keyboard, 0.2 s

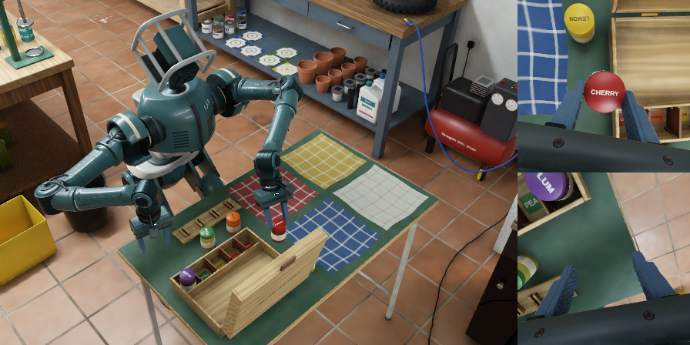R -315 1195 1058, 0 100 1, -86 0 -52, 66. L 57 1188 1144, 16 94 -30, -89 0 -46, 45. Base. Camera 1333, 0 65 76, 100 0 0

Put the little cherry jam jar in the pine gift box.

L> a30 w6 x10
